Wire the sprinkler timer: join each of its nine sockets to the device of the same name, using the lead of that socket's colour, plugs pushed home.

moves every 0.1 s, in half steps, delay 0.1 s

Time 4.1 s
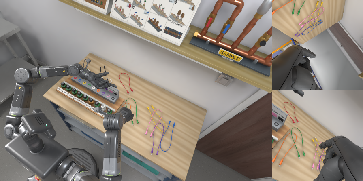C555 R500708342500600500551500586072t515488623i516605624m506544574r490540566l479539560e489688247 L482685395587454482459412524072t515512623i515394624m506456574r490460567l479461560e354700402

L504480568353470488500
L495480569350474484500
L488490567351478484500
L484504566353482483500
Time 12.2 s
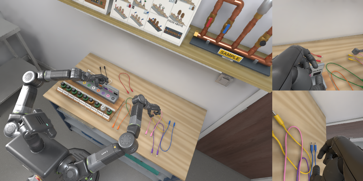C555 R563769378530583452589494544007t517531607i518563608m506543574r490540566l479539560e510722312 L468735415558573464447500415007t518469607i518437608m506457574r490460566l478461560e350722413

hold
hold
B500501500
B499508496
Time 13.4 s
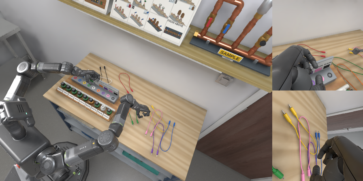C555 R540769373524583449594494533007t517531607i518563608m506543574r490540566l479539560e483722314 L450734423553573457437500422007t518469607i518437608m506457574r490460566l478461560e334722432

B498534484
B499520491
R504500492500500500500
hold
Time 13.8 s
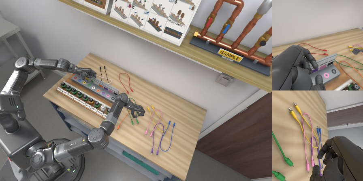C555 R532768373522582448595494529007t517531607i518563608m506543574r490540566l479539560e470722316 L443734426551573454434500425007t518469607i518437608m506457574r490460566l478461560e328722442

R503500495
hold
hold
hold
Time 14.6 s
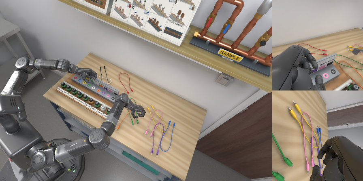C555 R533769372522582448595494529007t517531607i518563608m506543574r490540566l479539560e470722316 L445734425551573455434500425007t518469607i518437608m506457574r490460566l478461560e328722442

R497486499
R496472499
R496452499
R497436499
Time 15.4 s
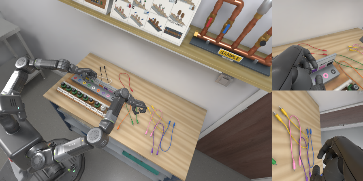C555 R532749372522583448595494530007t517531607i518563608m506543574r490540566l479539560e468717317 L445734425551573455434500425007t518469607i518437608m506457574r490460566l478461560e328722442

R476426459
R468434447
R462442437
R461446433
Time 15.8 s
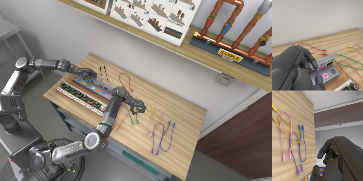C555 R527735363522582448595493530007t517531607i518563608m506543574r490540566l479539560e467711309 L445734425551573455434500425007t518469607i518437608m506457574r490460566l478461560e328722442

R463452439e500488443
R469460449
R475470464
R482478477
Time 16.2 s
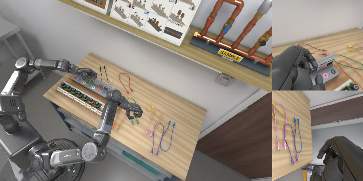C555 R521726351522583448595493530007t517531607i518563608m506543574r490540566l479539560e467708296 L445734425551573455434500425007t518469607i518437608m506457574r490460566l478461560e328722442

R489488487
hold
hold
hold
hold
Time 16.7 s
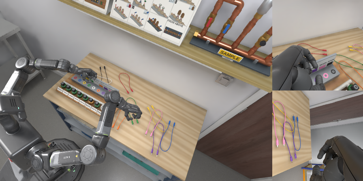C555 R520724349522582448595494529007t517531607i518563608m506543574r490540566l479539560e467707293 L445734425551573455434500425007t518469607i518437608m506457574r490460566l478461560e328722442

R495498504503500501500
R493500511509498501500e496492499
R489504518515498501500e495490497
R485504524520496504500e496494495
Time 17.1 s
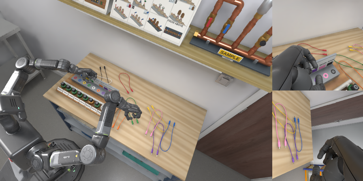C555 R519725350521585451595493530007t517531607i518563608m506543574r490540566l479539560e466706293 L445734425551573455434500425007t518469607i518437608m506457574r490460566l478461560e328722442

R479506532525496506500e498496494
R475510540532496508500e497494491
R469510546540498512500e496492489
R458510552545500517500e496494487
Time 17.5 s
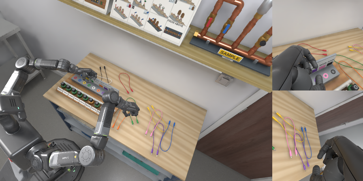C555 R515728359518593469595492531007t517531607i518563608m506543574r490540566l479539560e466704291 L445734425551573455434500425007t518469607i518437608m506457574r490460566l478461560e328722442

R450506559549500522500e493492485
R438502562556502528500e492490484
R429494566560506535500e491490480
R419486567562510543500e493492479
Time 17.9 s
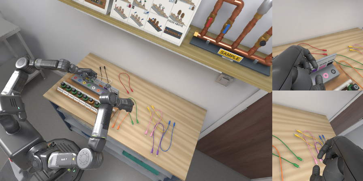C555 R504730372501600505596497527007t518531607i518563608m506543574r490540566l479539560e464703288 L445735425551573455434500425007t518469607i518437608m506457574r490460566l478461560e328722442

R411478567566512552500e492492477
R405468563566516560500e490490476
R401454558566522571500e489490474
R401440552564526580500e489492474
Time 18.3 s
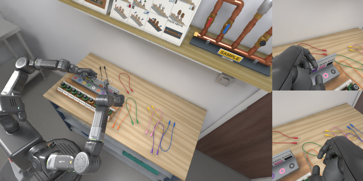C555 R485724388469581551595523521007t518531607i518563608m506543574r490540566l479539560e462701283 L445735425551573455434500425007t518469607i518437608m506457574r490460566l478461560e328722442

R405426544561528589500e489492472
R412418533558530599500e489494472
R423410523552530607500e488492470
R439408512546530613500e488494470
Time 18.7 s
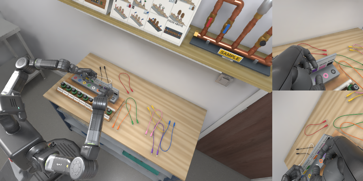C555 R465707398449522583568569524007t518531607i518563608m506543574r490540566l479539560e460699277 L445734425551573455434500425007t518469607i518437608m506457574r490460566l478461560e328722442

R453408503541530617500e487494473
R467414496536528621500e487494475
R482424491529526621500e486494475
R496436487526524622500e486492477
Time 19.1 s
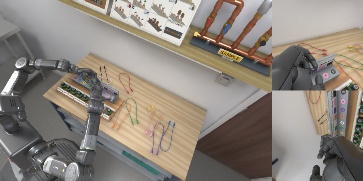C555 R458687399477462590503592540007t518531607i518563608m506543574r490540566l479539560e456697271 L445734425551573455434500425007t518469607i518437608m506457574r490460566l478461560e328722442

R505450484521522621500e485494480
R513462481518522618500
R516480478514520618500
R520492477514520618500
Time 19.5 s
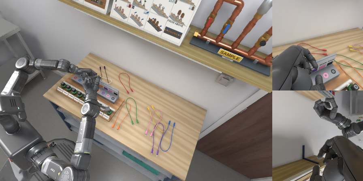C555 R462677395533453582442559557007t518531607i518563608m506543574r490540566l479539560e453695266 L445735425551573455434500425007t518469607i518437608m506457574r490460566l478461560e328722442

R521506474512520614500
R523518474511522610500
R520528472510524606500e484492482
R516536472509524602500e486494482
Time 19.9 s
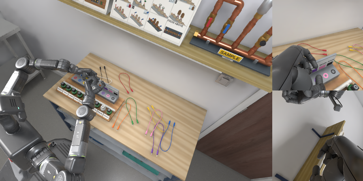C555 R469681390570489571429496570007t518531607i518563608m506543574r490540566l479539560e448693262 L445734425551573455434500425007t518469607i518437608m506457574r490460566l478461560e328722442

R513544468509524598500e484494482
R508550468509526592500e482494483
R503552465507528586500e482494485
R499552466506528582500
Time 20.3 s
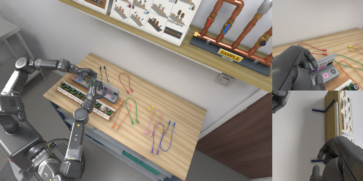C555 R472693383573536558461451578007t518531607i518563608m506543574r490540566l479539560e445692258 L445734425551573455434500425007t518469607i518437608m506457574r490460566l478461560e328722442

R495550466504526577500
R491550467504526568500e483494487
R488546470503526560500e482492489
R485542473500524552500e485494492
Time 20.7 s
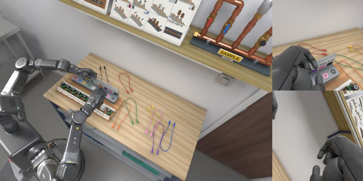C555 R471705375554569548507439579007t518531607i518563608m506543574r490540566l479539560e442691255 L445734425551573455434500425007t518469607i518437608m506457574r490460566l478461560e328722442

R486536475500522546500e487496492
R486532475501520542500e489496493
R487526479501516534500e492498494
R488520483498512526500
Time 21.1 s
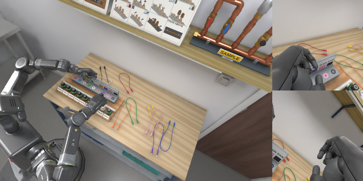C555 R468714370536583543538445574007t518531607i518563608m506543574r490540566l479539560e440691252 L445734425551573455434500425007t518469607i518437608m506457574r490460566l478461560e328722442

R490516489498510520500
R491508492500508513500
R492504496500504506500
hold
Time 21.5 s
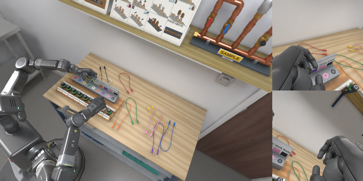C555 R466717368528587540550451572007t518531607i518563608m506543574r490540566l479539560e439691252 L445734425551573455434500425007t518469607i518437608m506457574r490460566l478461560e328722442

R497498499
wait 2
R504502501497502499500
R513512502494506496500
R527524504491514492500
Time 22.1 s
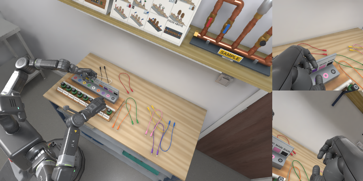C555 R466718368528588539550452572007t518531607i518563608m506543574r490540566l479539560e439691252 L445734425551573455434500425007t518469607i518437608m506457574r490460566l478461560e328722442

R539534504489518491500e515488533
R552546506484524490500e528494546
R561552507482526491500e537498555
R564554508480526490500e540502563
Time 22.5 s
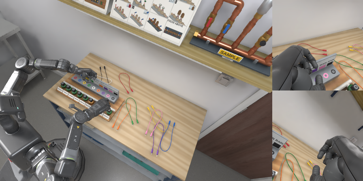C555 R475725368537589528556455569007t518531607i518563608m506543574r490540566l479539560e441688258 L444734425551573455434500425007t518469607i518437608m506457574r490460566l478461560e328722442

R561552507479528492500e545508565
R563556507479528492500e547514571
R563554507479526494500e546518569
R563554507478526497500e545524572
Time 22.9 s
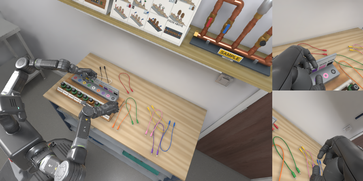C555 R489737369545589506567462563007t518531607i518563608m506543574r490540566l479539560e450689272 L445734425551573455434500425007t518469607i518437608m506457574r490460566l478461560e328722442

R563554507479526499500e543530572
R564556508479526499500e541536573
R564554508479526501500e541544573
R564554508480526502500e538548570
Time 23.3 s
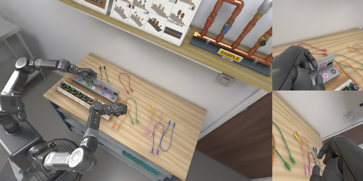C555 R503749370545588483578471555007t518531607i518563608m506543574r490540566l479539560e459695286 L445734425551573455434500425007t518469607i518437608m506457574r490460566l478461560e328722442

R565554506480524504500e535554573
R563554507480524504500e531560570
R563556507481524506500e526562572
R563556507482524508500e515554577
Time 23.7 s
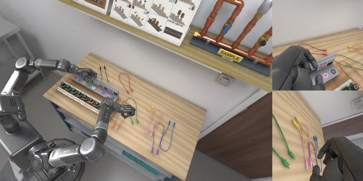C555 R517761370537585463588481544007t518531607i518563608m506543574r490540566l479539560e466706300 L445734425551573455434500425007t518469607i518437608m506457574r490460566l478461560e328722442

R559554508484522509500e505546578
R551552506487518506500e503548573
R540550506491514505500e507562553 Le502502499
R524546503495508504500e511560532
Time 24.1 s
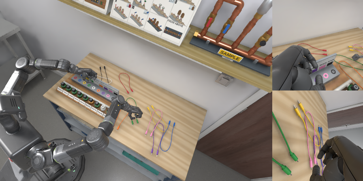C555 R529773371524582448595492530007t518531607i518563608m506543574r490540566l479539560e468717315 L445734425551573455434500425007t518469607i518437608m506457574r490460566l478461560e328722442

R512538498496504501500e507544515
R504526499e506532511
R500512500e503516508
R497506499
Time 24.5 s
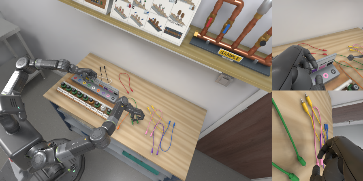C555 R533781371520581444596495526007t518531607i518563608m506543574r490540566l479539560e470726319 L445734425551573455434500425007t518469607i518437608m506457574r490460566l478461560e328722442

R496500499
hold
hold
hold
R496504501
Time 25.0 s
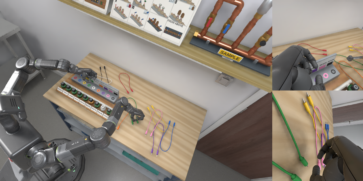C555 R533782371520581444596495526007t518531607i518563608m506543574r490540566l479539560e470727319 L445734425551573455434500425007t518469607i518437608m506457574r490460566l478461560e328722442

R495512504
R496520506500498500500e502520506
R496526506e503524508
R497526503e502524506
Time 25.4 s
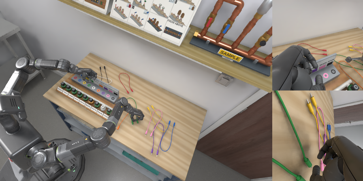C555 R532786372520581445596495527007t518531607i518563608m506543574r490540566l479539560e471728320 L445734425551573455434500425007t518469607i518437608m506457574r490460566l478461560e328722442

R498520501e500516506
R500510500
hold
hold
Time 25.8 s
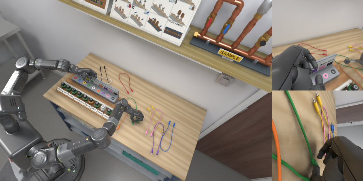C555 R533790373520581444596495527007t517531607i518563608m506543574r490540566l479539560e471731320 L445734425551573455434500425007t518469607i518437608m506457574r490460566l478461560e328722442

R496498499
hold
hold
hold
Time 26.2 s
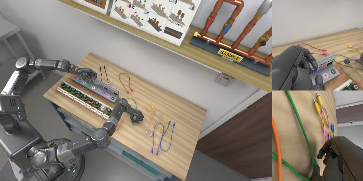C555 R533790373520581445596495527007t517531607i518563608m506543574r490540566l479539560e471732321 L445734425551573455434500425007t518469607i518437608m506457574r490460566l478461560e328722442

hold
R497486499
R497474497500498500500t501499500
R494458489500496500500
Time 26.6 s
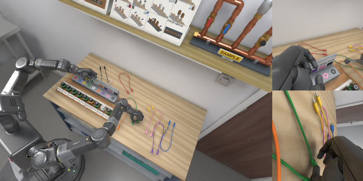C555 R533789373520581445596495527007t517531607i518563608m506543574r490540566l479539560e471731320 L445734425551573455434500425007t518469607i518437608m506457574r490460566l478461560e328722442

R489446478500492500500
R481440462500488500500
R474442447502482499500
R467446433500476500500
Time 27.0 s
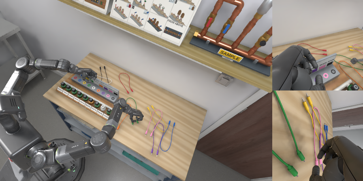C555 R530778367524581446594495534008t518530607i518563608m506543574r490540566l479539560e472725312 L445734425551573455434500425007t518469607i518437608m506457574r490460566l478461560e328722442

R464450423500472500500
R461454420500472500500
R461456420500472500500e493512378
R461456420498472501500
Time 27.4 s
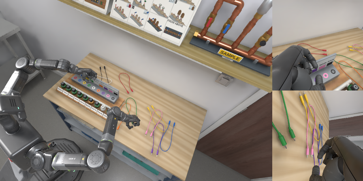C555 R523769352535581453585494552008t518530607i518563608m506543574r490540566l479539560e473720288 L445734425551573455434500425007t518469607i518437608m506457574r490460566l478461560e328722442

R462454422498472501500
R462454422498472501500
R461454420501472502500
R463456420501472502500
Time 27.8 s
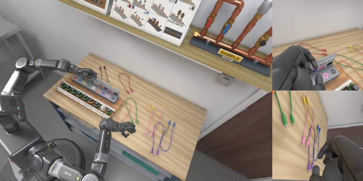C555 R516760336544581461572494569008t518530607i518563608m506543574r490540566l479539560e468727263 L445734425551573455434500425007t518469607i518437608m506457574r490460566l478461560e328723442

R464456421498472501500
R466460429498476501500
R470464440498478501500
R477474457498484501500
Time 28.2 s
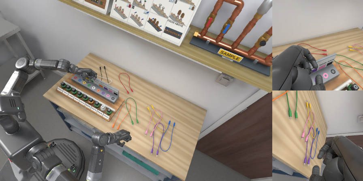C555 R509752321550581470558494581008t518530607i518563608m506543574r490540566l479539560e461741246 L445734425551573455434500425007t518469607i518437608m506457574r490460566l478461560e328723442

R484482471500490500500
R491490486
hold
hold
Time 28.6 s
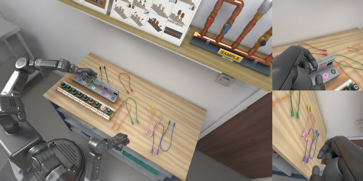C555 R507749316552581474552494585008t518530607i518563608m506543574r490540566l479539560e458749242 L445734425551573455434500425007t518469607i518437608m506457574r490460566l478461560e328723442

hold
hold
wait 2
Re504508505 Le501500497
hold
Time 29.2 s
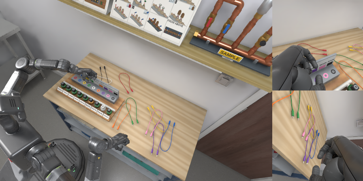C555 R507749316552581473553494585008t518530607i518563608m506543574r490540566l479539560e458748242 L445734425551573455434500425007t518469607i518437608m506457574r490460566l478461560e328723442

hold
hold
hold
hold
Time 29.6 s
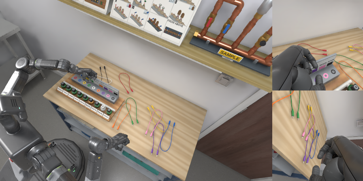C555 R507749316552581473553494585008t518530607i518563608m506543574r490540566l479539560e459749243 L445734425551573455434500425007t518469607i518437608m506457574r490460566l478461560e328722442

hold
hold
R497496499
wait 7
R497500499500502500500
R501502497
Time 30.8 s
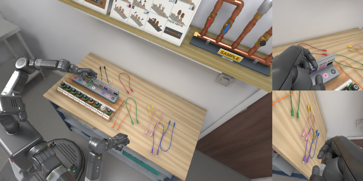C555 R507749316552581473553494585008t518530607i518563608m506543574r490540566l479539560e459749243 L445734425551573455434500425007t518469607i518437608m506457574r490460566l478461560e328723442

R503504495501504502500
R504506494501506504500
R504508494501506504500e501512504
R506510494501506502500e502518506
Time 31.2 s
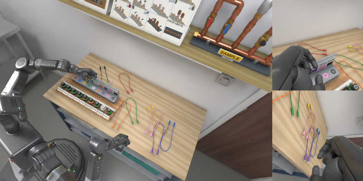C555 R508750315550582472555495583008t518530607i518563608m506543574r490540566l479539560e459750243 L445734425551573455434500425007t518469607i518437608m506457574r490460566l478461560e328723442

R508512493503508503500e502518506
R507510496503508503500e502514506
R506516498504508505500e506518511
R507516502502508506500e508518510
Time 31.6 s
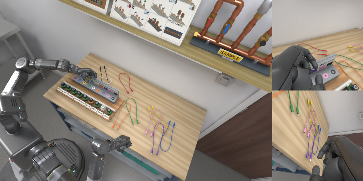C555 R510753314547584471560495580008t518530607i518563608m506543574r490540566l479539560e459753244 L445734425551573455434500425007t518469607i518437608m506457574r490460566l478461560e328722442

R508518504501508504500e506516511
R509514508503508503500e506514513
R506516511503508503500e510516518
R505518515501508504500e514516523
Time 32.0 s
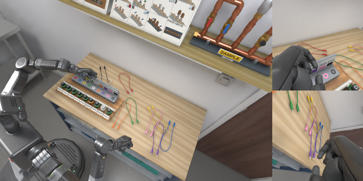C555 R512757315542586470564495576008t518530607i518563608m506543574r490540566l479539560e461756246 L445734425551573455434500425007t518469607i518437608m506457574r490460566l478461560e328722442

R504514520501506504500e514512525
R504508524501504502500e515510527
R502506525500504500500e516508529
R502502527500504500500e516504530
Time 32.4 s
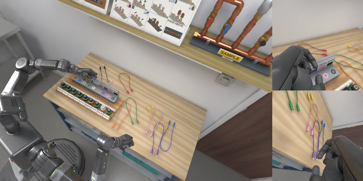C555 R513761319538587469568497573008t518530607i518563608m506543574r490540566l479539560e464759251 L445734425551573455434500425007t518469607i518437608m506457574r490460566l478461560e328723442

R501500529498504501500e517500532
R502498531497502499500e516496530
R501494529499502496500e514492525
R499492528498502494500e514490523
